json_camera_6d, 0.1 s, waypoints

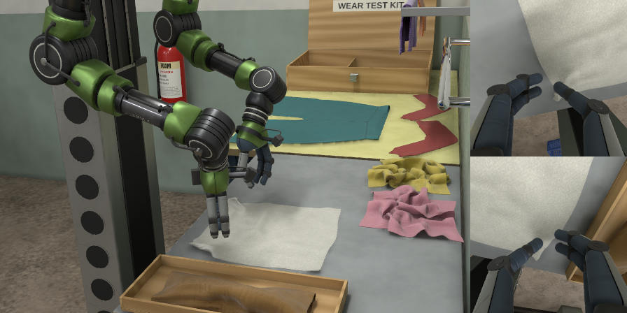R -32 148 1206, 8 95 31, 6 31 -95, 18, tips 0 -17 145, 12 17 146, -12 17 146. L 49 59 1426, 7 94 33, -66 29 -69, 16, tips 0 16 144, 12 -17 146, -12 -18 146. Base. Camera 1405, -5 -94 -34
{"right": {"position": [-0.032, 0.148, 1.206], "rotation": [0.995, -0.097, 0.034, 0.063, 0.310, -0.949], "gripper": 0.018, "thumb": [0.000, -0.017, 0.145], "index": [0.012, 0.017, 0.146], "middle": [-0.012, 0.017, 0.146]}, "left": {"position": [0.049, 0.059, 1.426], "rotation": [0.745, 0.170, -0.645, -0.663, 0.292, -0.689], "gripper": 0.016, "thumb": [0.000, 0.016, 0.144], "index": [0.012, -0.017, 0.146], "middle": [-0.012, -0.018, 0.146]}, "base": [0.000, 0.000, 0.000]}

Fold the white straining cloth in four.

{"right": {"position": [0.017, 0.143, 1.183], "rotation": [0.910, -0.243, 0.335, 0.389, 0.228, -0.892], "gripper": 0.022, "thumb": [0.000, -0.020, 0.145], "index": [0.012, 0.019, 0.146], "middle": [-0.012, 0.019, 0.146]}, "left": {"position": [0.099, 0.054, 1.403], "rotation": [0.477, 0.230, -0.849, -0.872, 0.243, -0.424], "gripper": 0.021, "thumb": [0.000, 0.019, 0.145], "index": [0.012, -0.018, 0.147], "middle": [-0.012, -0.019, 0.147]}, "base": [0.000, 0.000, 0.000]}
